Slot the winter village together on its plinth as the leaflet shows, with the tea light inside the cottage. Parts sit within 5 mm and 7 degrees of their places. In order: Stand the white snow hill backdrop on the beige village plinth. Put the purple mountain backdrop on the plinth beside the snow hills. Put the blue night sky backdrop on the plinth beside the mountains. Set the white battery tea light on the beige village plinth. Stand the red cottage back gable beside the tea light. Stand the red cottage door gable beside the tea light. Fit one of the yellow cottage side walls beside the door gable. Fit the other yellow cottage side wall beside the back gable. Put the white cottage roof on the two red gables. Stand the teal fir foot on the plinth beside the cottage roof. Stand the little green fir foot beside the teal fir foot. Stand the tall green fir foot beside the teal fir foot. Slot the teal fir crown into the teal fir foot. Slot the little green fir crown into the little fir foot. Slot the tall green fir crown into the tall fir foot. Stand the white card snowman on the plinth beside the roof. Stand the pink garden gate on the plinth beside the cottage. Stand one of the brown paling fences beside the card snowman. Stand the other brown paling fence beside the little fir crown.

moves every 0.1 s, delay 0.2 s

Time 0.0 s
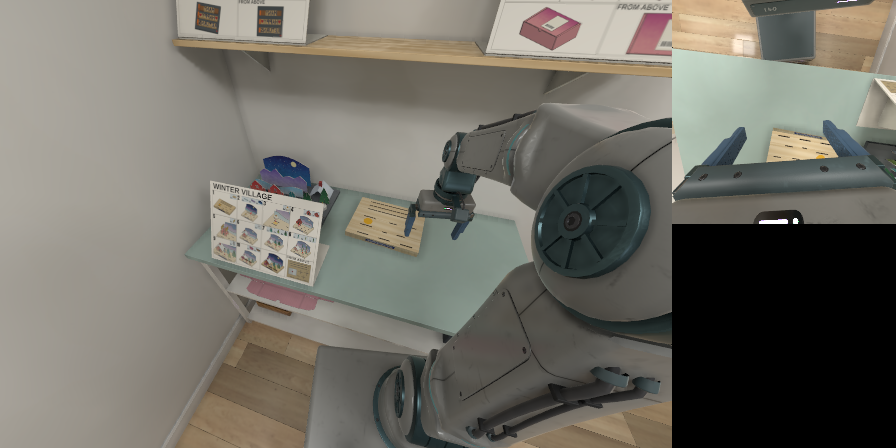C547 R563614344500600500401500511110e543522265 E505546

hold
E506501
E521502
E544505
E571508
E597511
E622514
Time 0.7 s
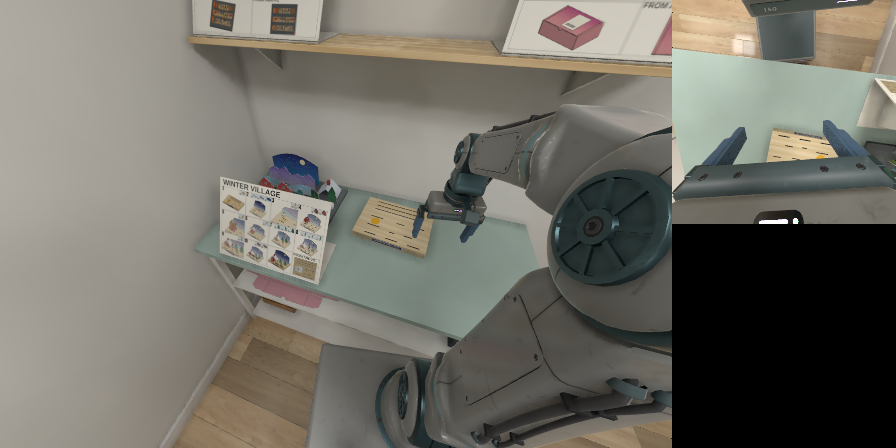C547 R575614338500600500402500521110e546522261 E511547

E644517
E661519
E674520
E682521
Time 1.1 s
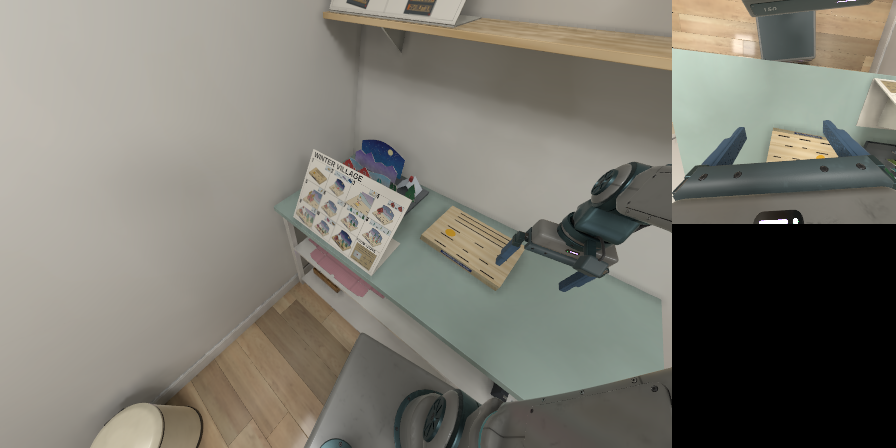C551 R618613289500600500424500566110e556520236 E540550

E685521
E683521
E675520
E663518
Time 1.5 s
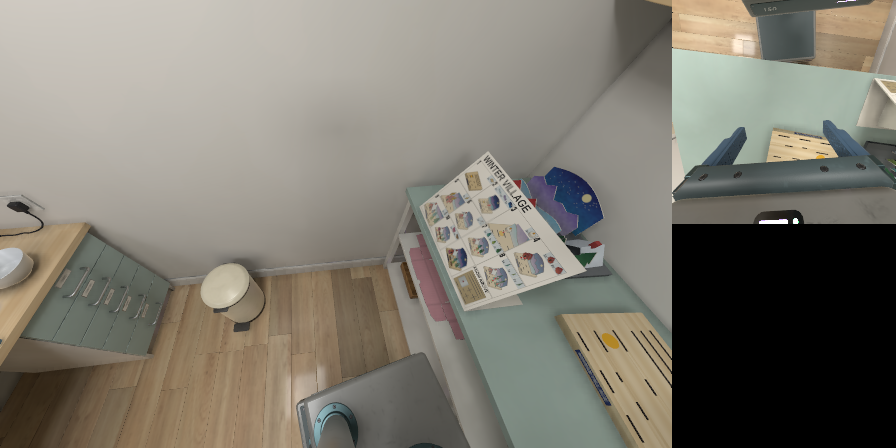C556 R626611194500600500490500599110e545519197 E583555

E645516
E624514
E600512
E573509
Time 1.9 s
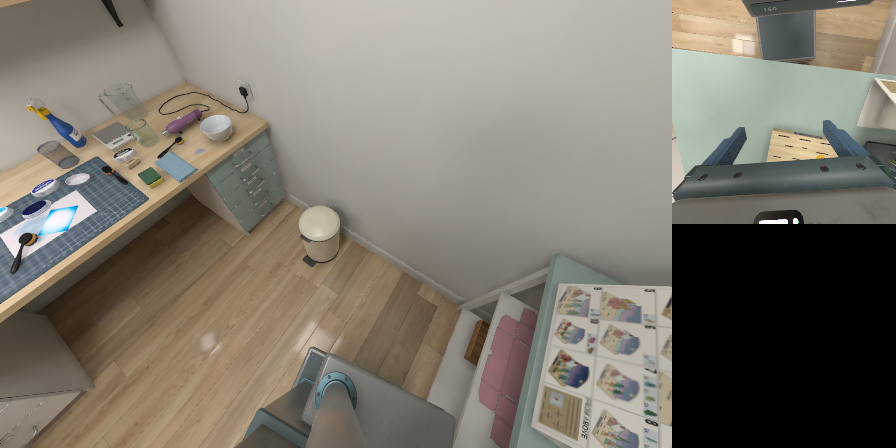C560 R575609124500600500554500584110e514517178 E622560

E544505
hold
hold
hold
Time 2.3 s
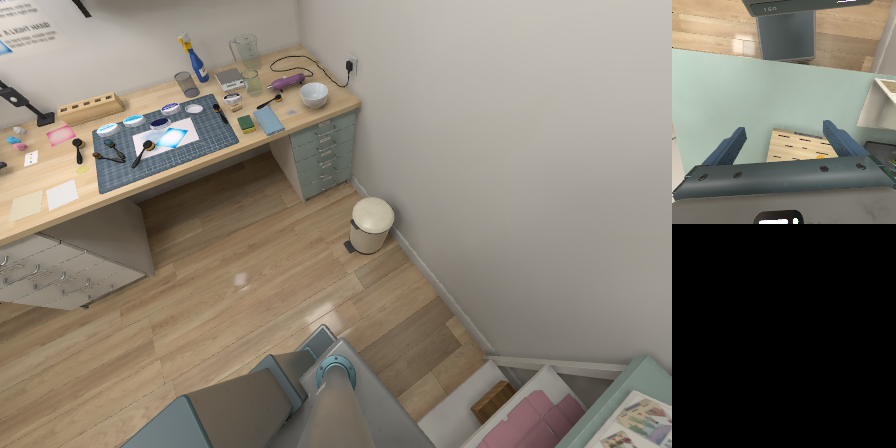C562 R539609107500600500577500564110e497517177 E639562

hold
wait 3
E491499
E474497
E450494
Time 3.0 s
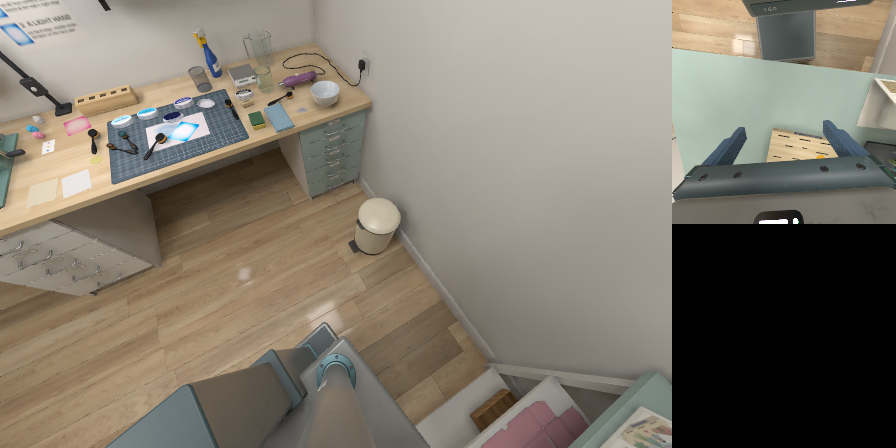C562 R538609107500600500578500563110e496517177 E640562

E424490
E399486
E375483
E355481
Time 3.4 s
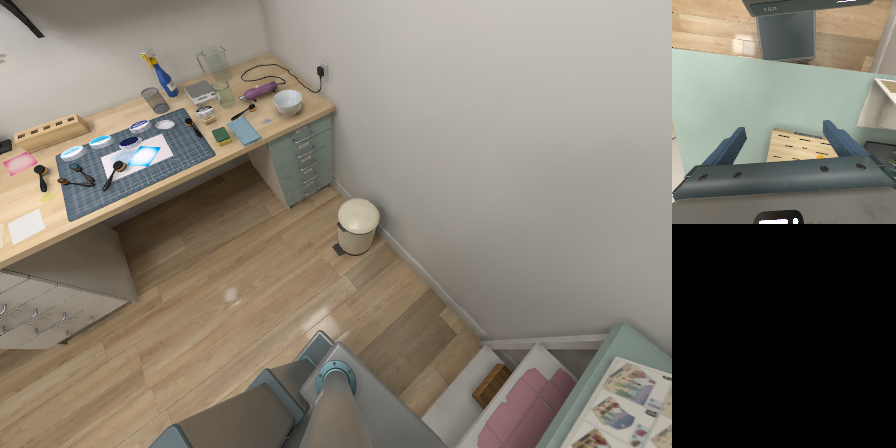C560 R569609120500600500559500581110e511517177 E625560

E338479
E325477
E317476
E313475
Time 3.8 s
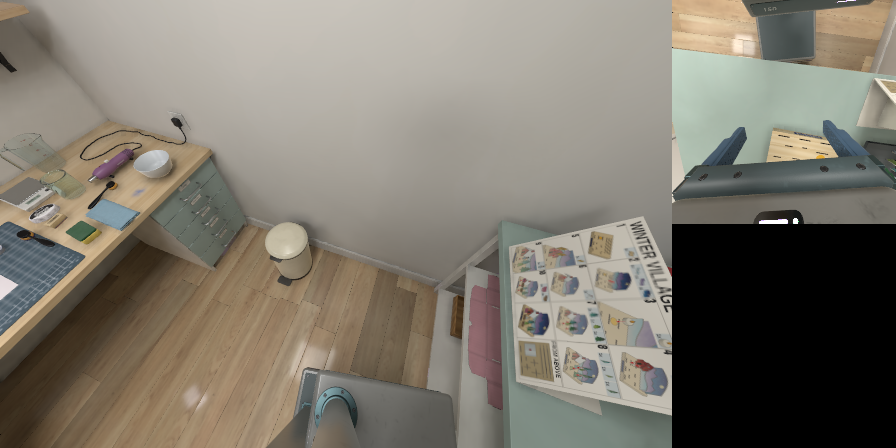C555 R622611182500600500499500600110e541519193 E589555

E315476
E320476
E331478
E346480
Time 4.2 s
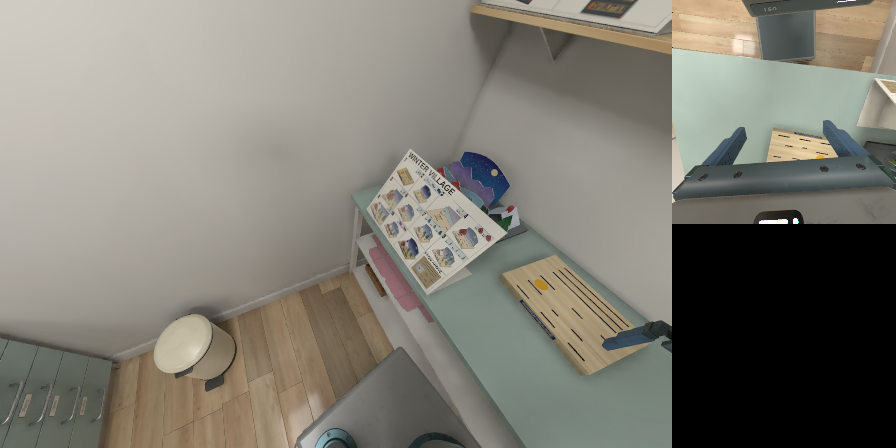C549 R622613280500600500429500571110e556521231 E544549

E364482
E386485
E411488
E439492
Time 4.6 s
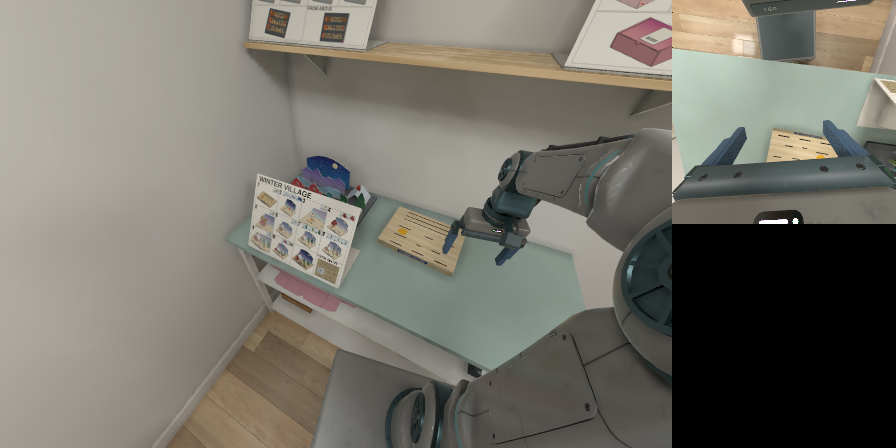C545 R571615339500600500402500518110e545522262 E509545

hold
hold
hold
hold
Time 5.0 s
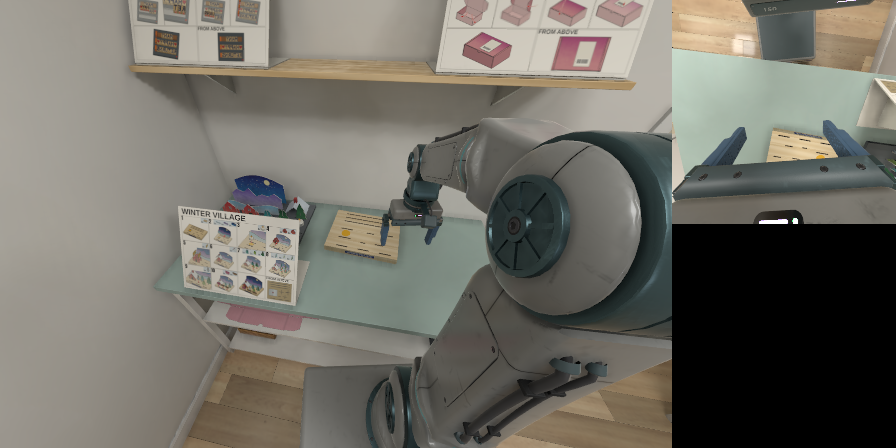C543 R547615351500600500400500497110e538523270 E498543

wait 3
R500499500
R500494500e500494500
R500486500e500485500
R500477500e500478500
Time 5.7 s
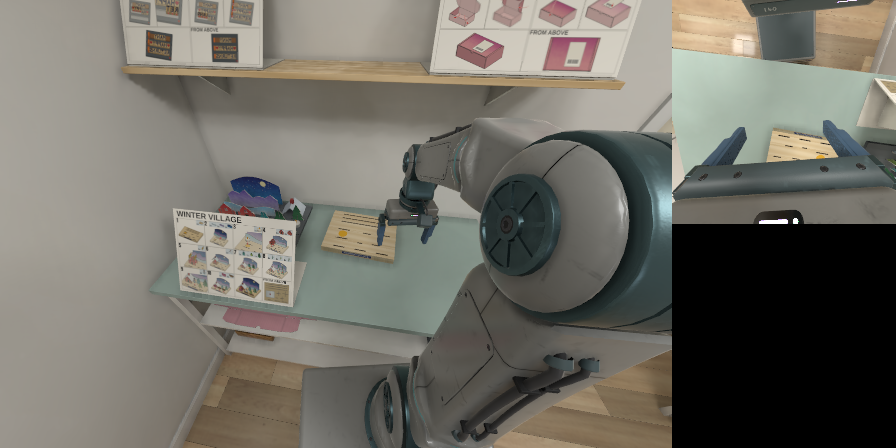C543 R546615352500600500400500497110e537523270 E497543

R500473500e500477499
R500473500e500478498
R500476500e500479499
R500479500e500479500
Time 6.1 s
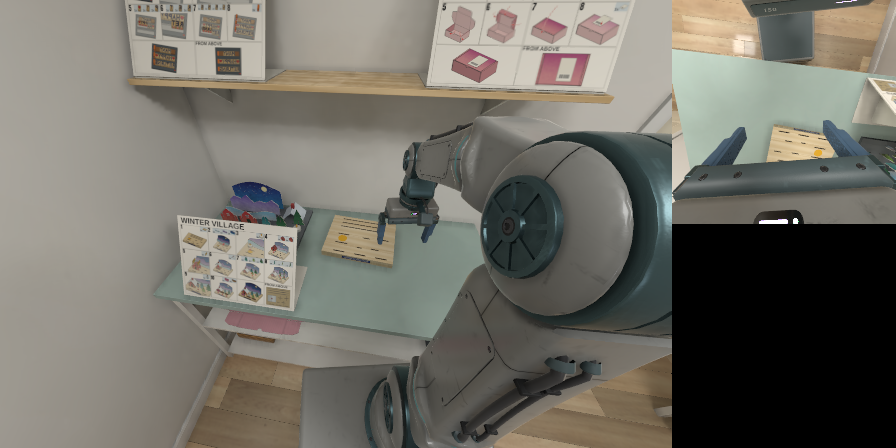C543 R546614352500600500400500497110e537523270 E497543

R500481500e500479501
R500485500e500479502
Re500486502
hold
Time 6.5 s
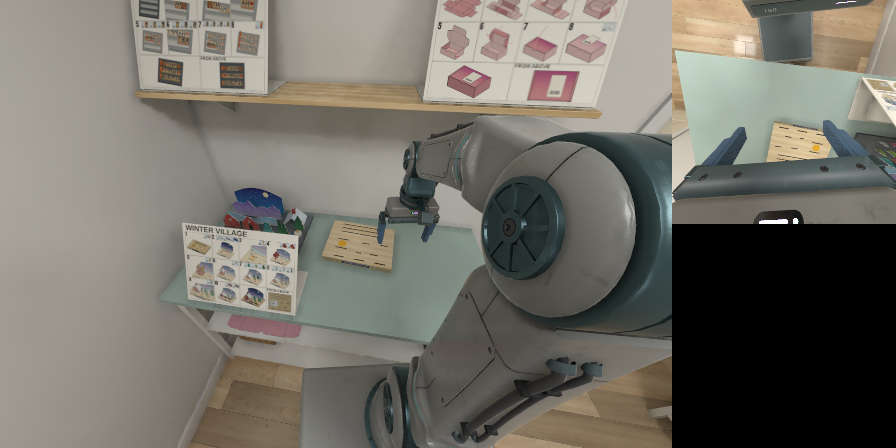C543 R546614352500600500400500497110e537523270 E497543

hold
hold
hold
hold
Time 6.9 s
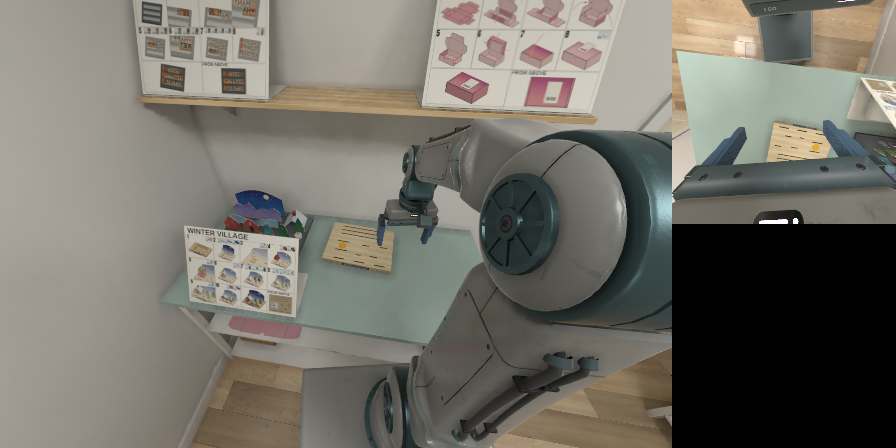C543 R546615352500600500400500497110e537523271 E497543

B495500506
B486500516
R500499498 B474499530
B464499542
R499499498 B454498553
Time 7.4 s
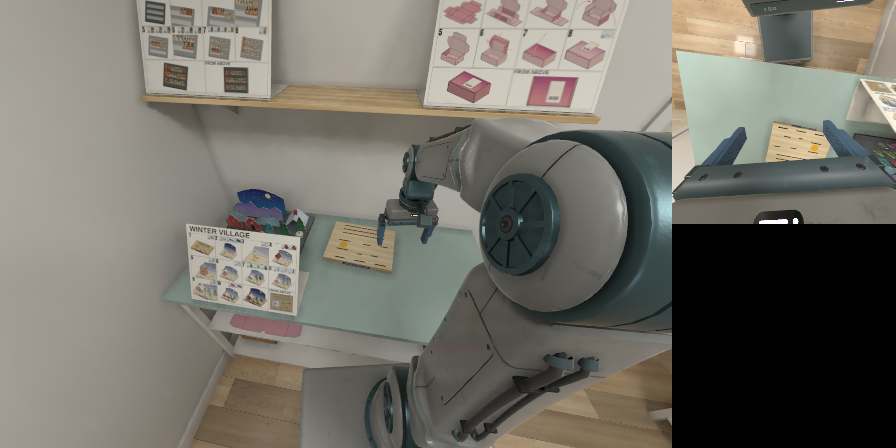C543 R546615351500600499400500497110e537523268 E497543

B447497561
B440496570
B434495574
R500500500 B430495578
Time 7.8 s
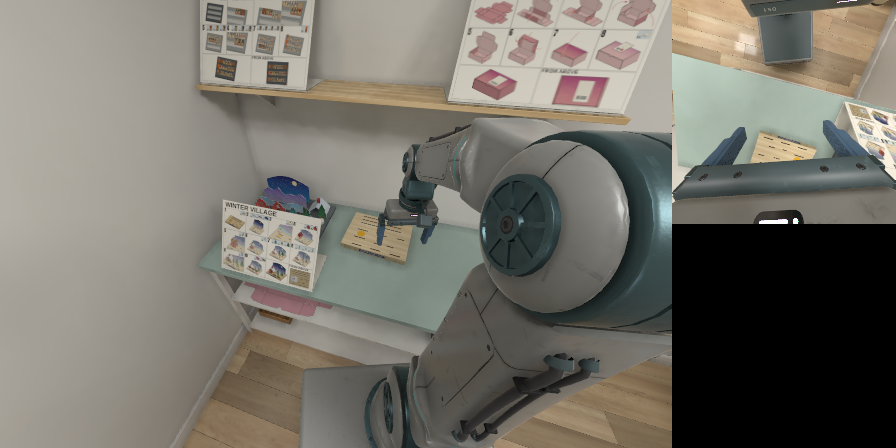C543 R546615351500600500400500497110e537523267 E497543

B428495581
B428494581
B429494580
B433495576
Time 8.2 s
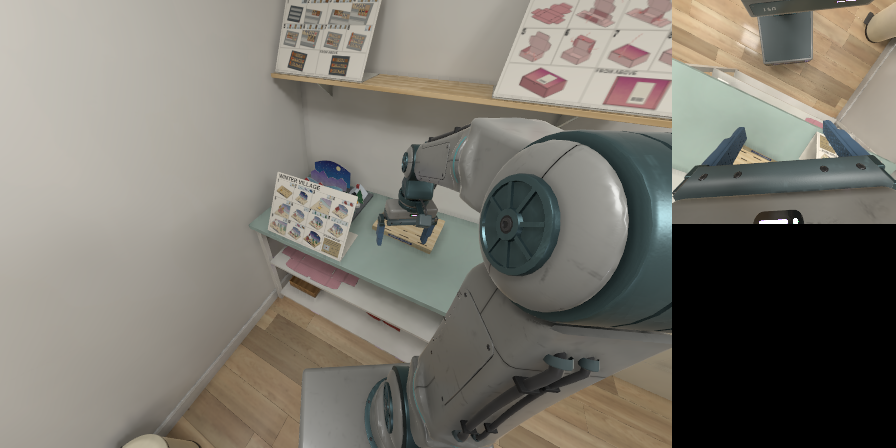C543 R546615352500600500400500497110e537523267 E497543

B437496569
R501500501 B443496563
B450497556
B459497545
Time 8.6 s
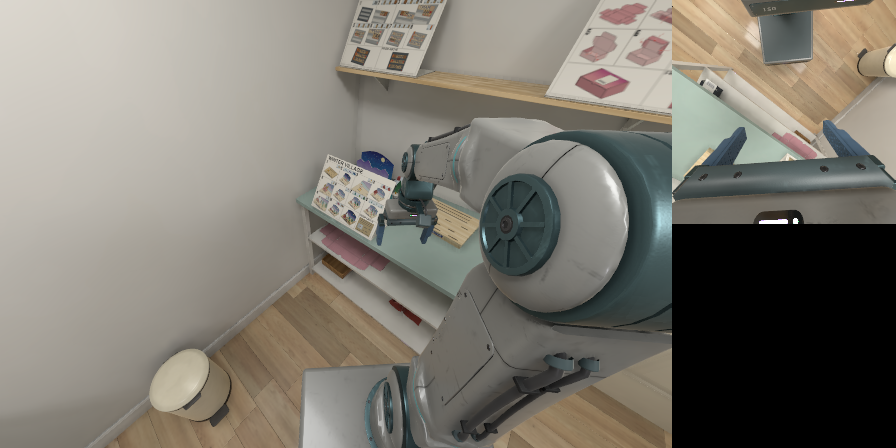C543 R546615352500600500400500497110e537523271 E497543

B469498533
B480499521
R501500501 B491499509
R502501501 B502499507
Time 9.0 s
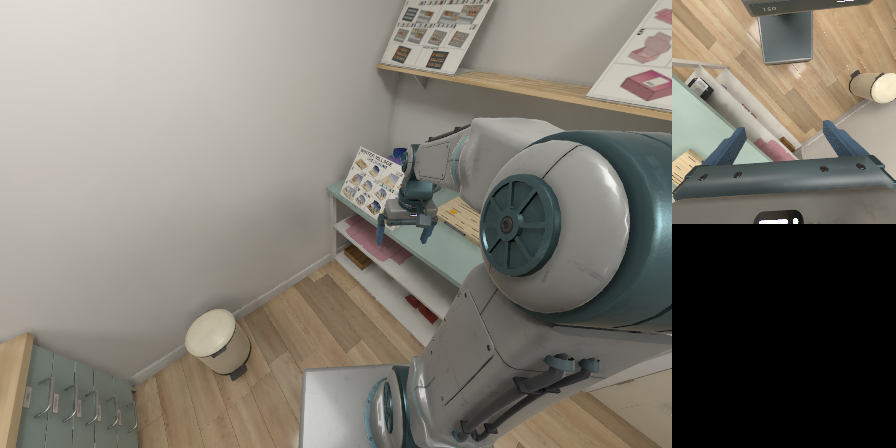C543 R546615352500600500400500497110e537523270 E497543

B514499516
R500500502 B525500531
B536501549
B546502561
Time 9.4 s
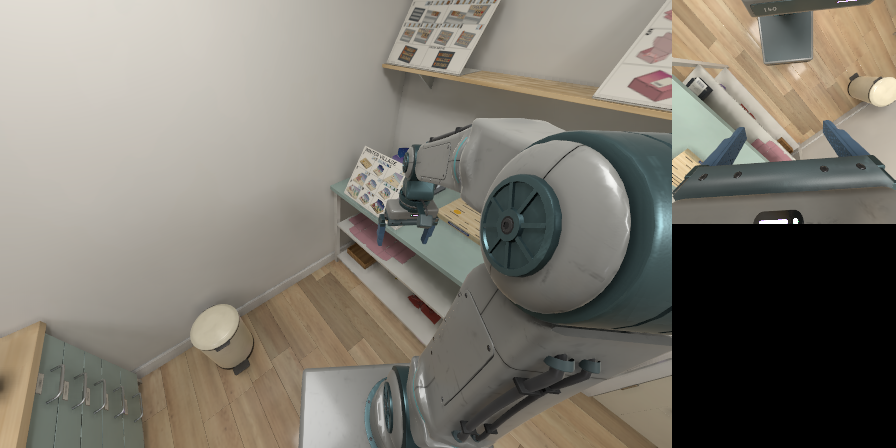C543 R546615352500600500400500497110e537523273 E497543

R499501501 B555503569
R499501501 B561504576
B566505582
B570506584
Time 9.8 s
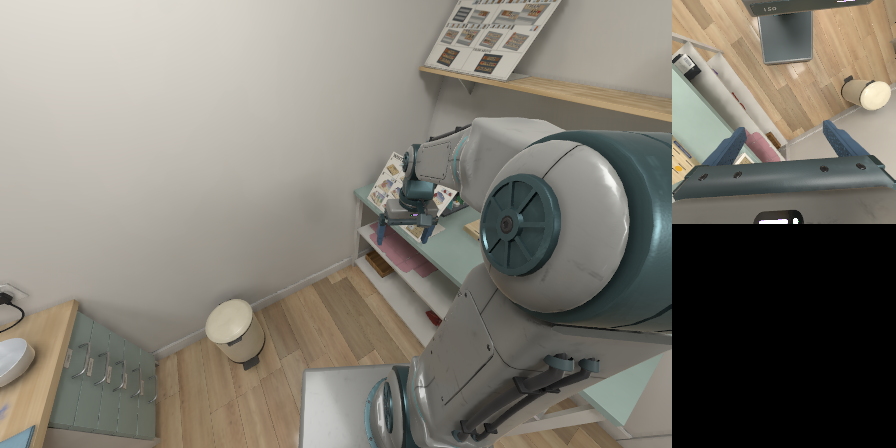C543 R546615352500600500400500497110e536523274 E497543

B571506585
B570507584
B568506579
B563506572
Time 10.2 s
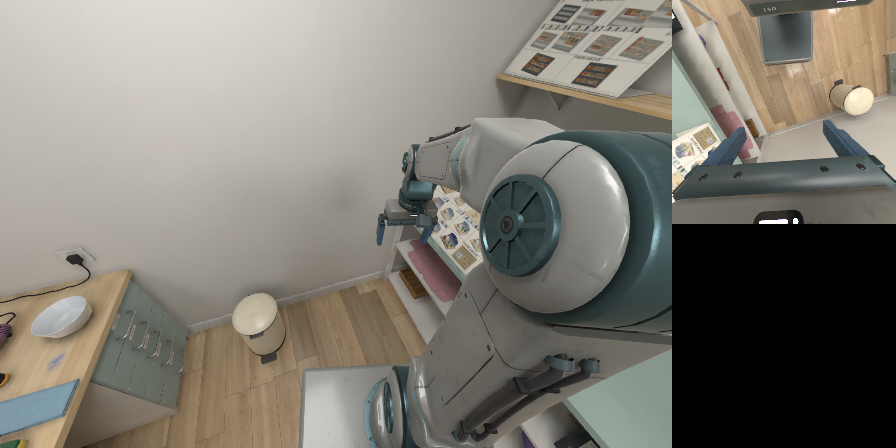C543 R546615351500600500400500497110e536523274 E497543

B556505562
B548504554
B539503540
B528502528
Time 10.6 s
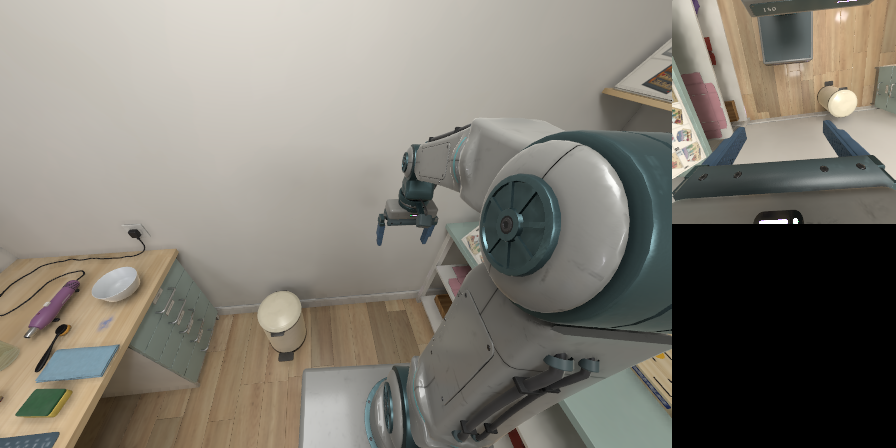C543 R546615351500600499400500497110e537523272 E497543

B516502516
R502499498
hold
hold
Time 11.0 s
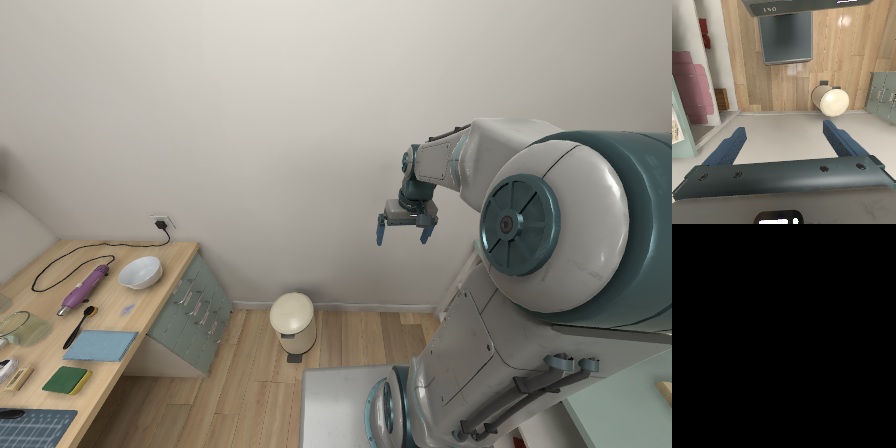C543 R546615351500600499400500497110e537523270 E497543

hold
hold
hold
hold
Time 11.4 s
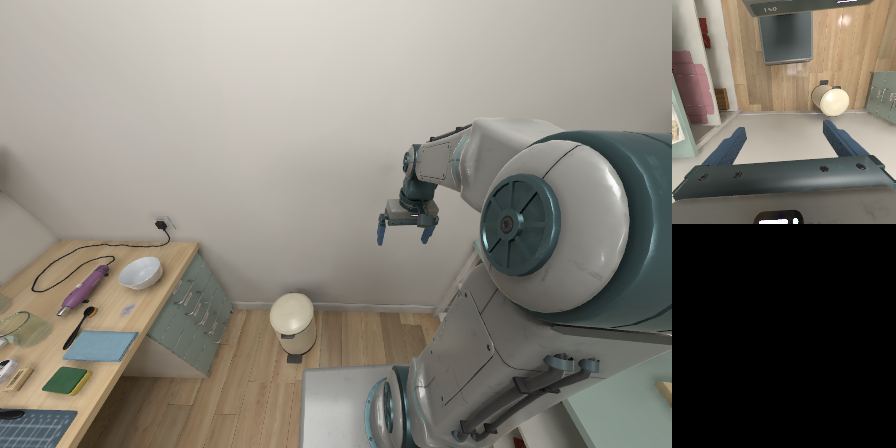C543 R547615352500600500400500497110e537523270 E497543

hold
hold
hold
B501500499
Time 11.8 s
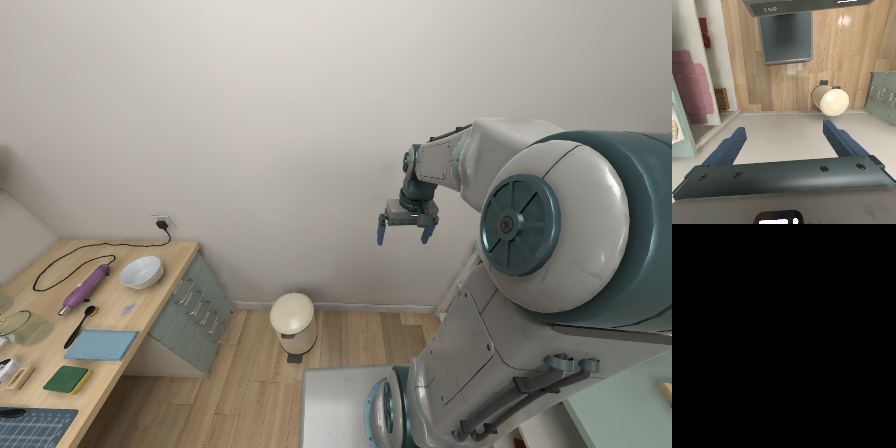C543 R547615352500600500400500497110e537523270 E497543

B503500493
B508500484
B513500473
B519499462
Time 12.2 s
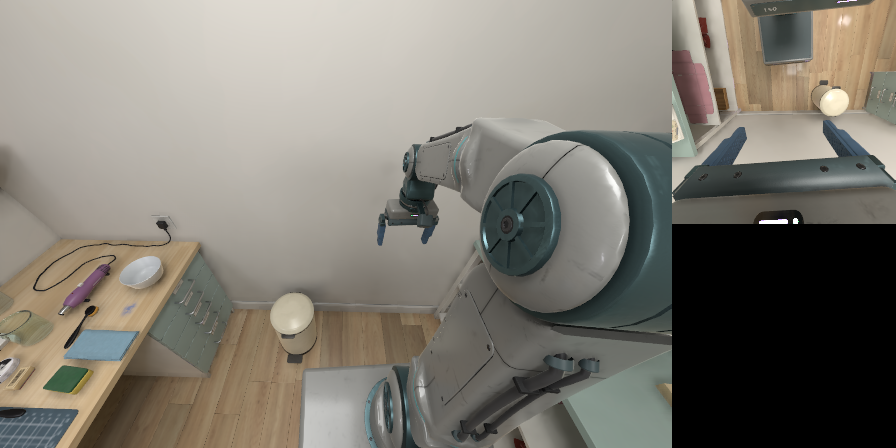C543 R547615352500600500400500497110e537523271 E497543

R501500501 B523499451
B528498442
B532498434
B536497426
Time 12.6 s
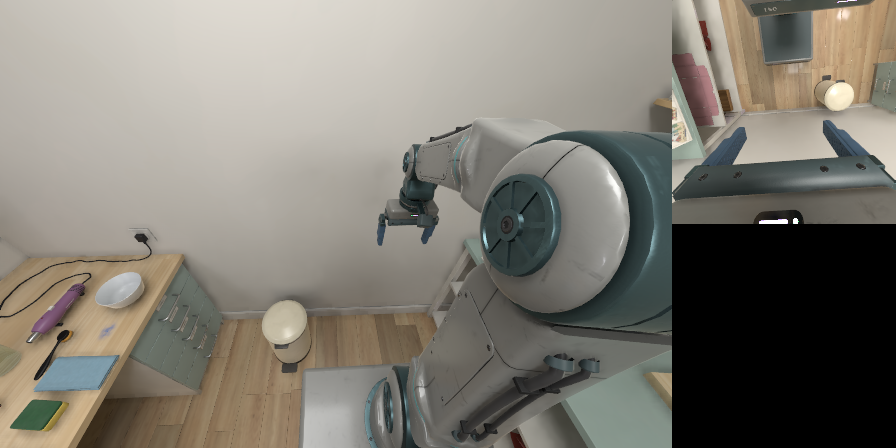C543 R547615352500600500400500497110e538523272 E497543

R501501501 B538496421
B541495415
B544495413
R501500500 B547495412
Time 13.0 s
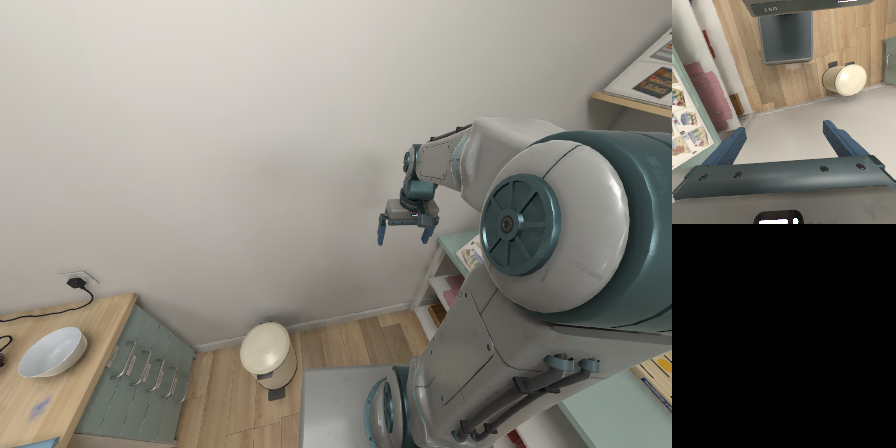C543 R547615352500600500400500497110e538523273 E497543

B548494411
B548494410
B548494411
B548494414
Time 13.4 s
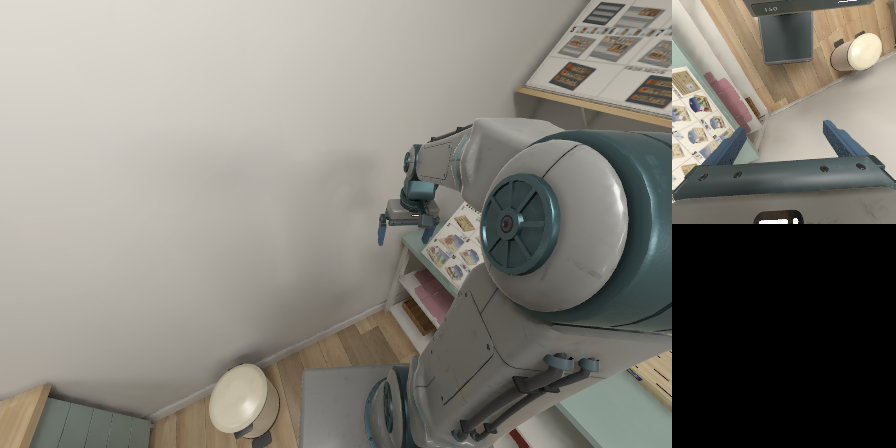C543 R547615352500600500400500497110e538523273 E497543

B547494416
B546495420
B544495426
B541496430
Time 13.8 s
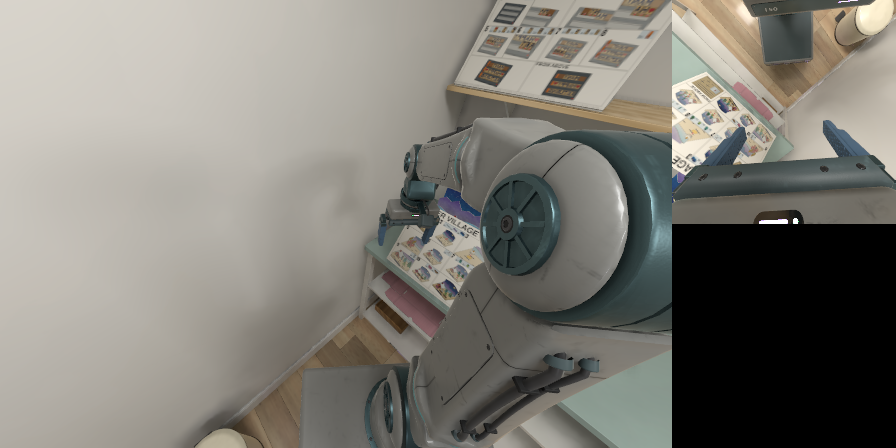C543 R547615351500600500400500497110e538523273 E497543

B538496434
B535496440
B531497446
B527497455
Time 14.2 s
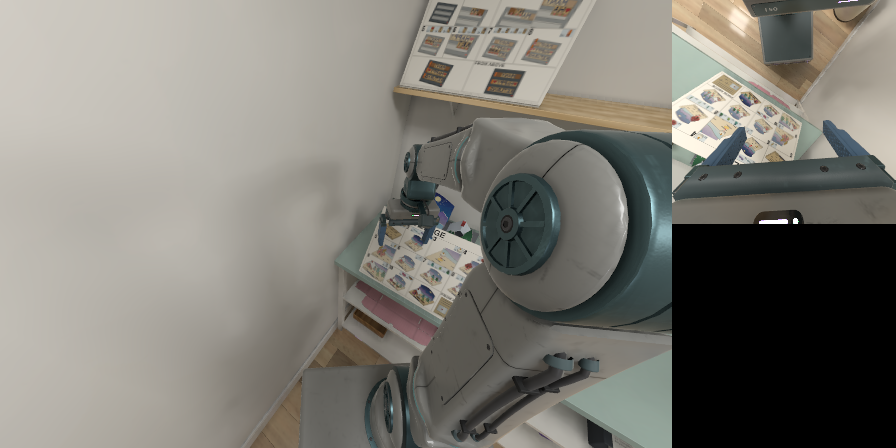C543 R547615352500600500400500497110e538523272 E497543

R499499499 B522498465
B517498473
B512498481
B508498488
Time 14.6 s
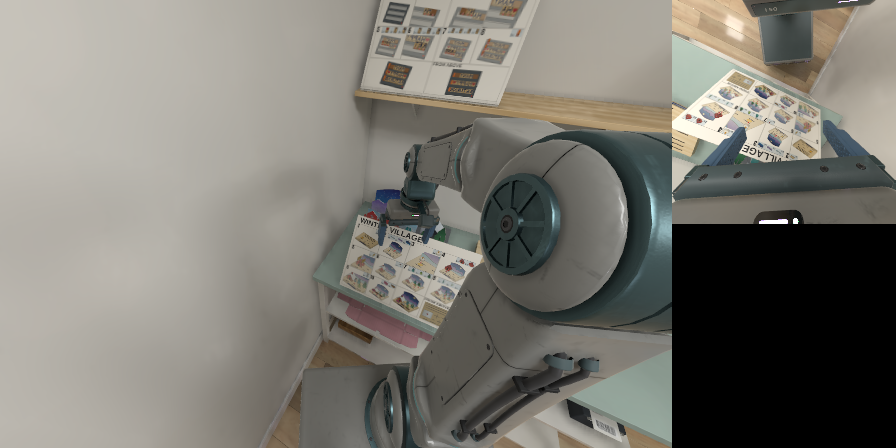C543 R547615351500600500400500497110e537523271 E497543

R499500500
hold
hold
hold
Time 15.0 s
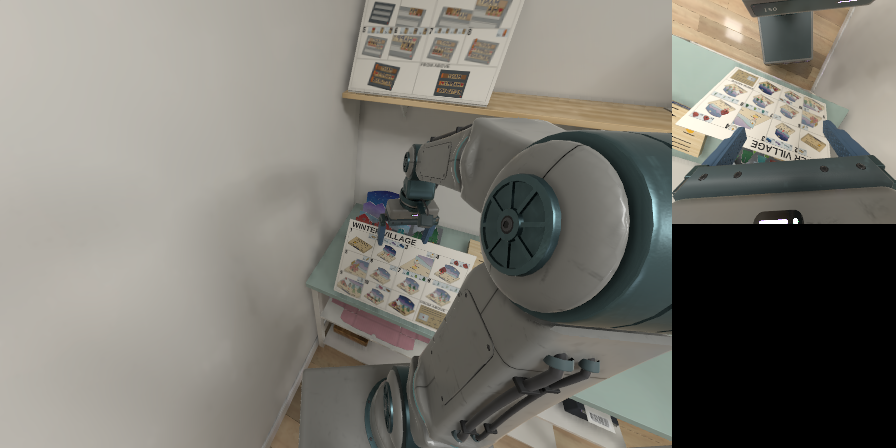C543 R546615352500600500400500497110e537523270 E497543

R501500500
hold
hold
hold
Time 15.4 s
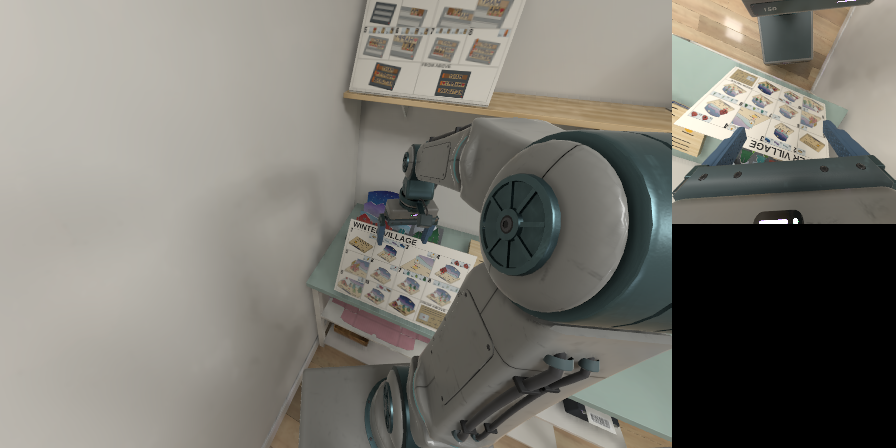C543 R546615352500600500400500497110e537523270 E497543

hold
hold
B500500499
B503500491
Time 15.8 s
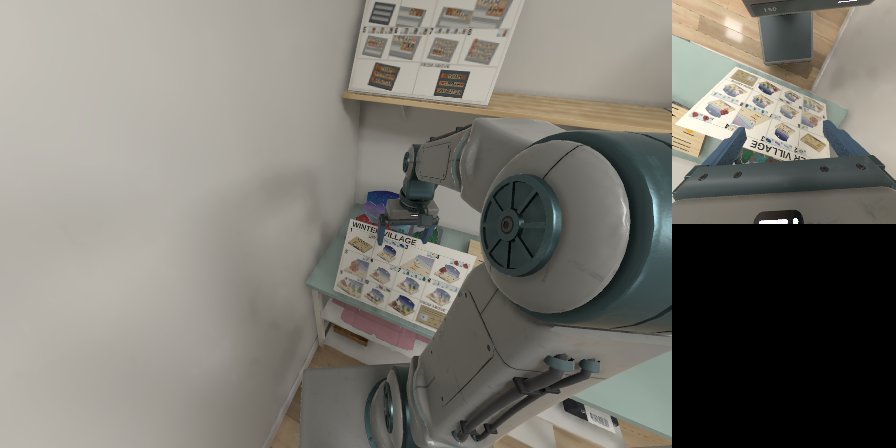C543 R547615351500600500400500497110e537523270 E497543

B509500477
B515500462
B520499451
R501500501 B524499442
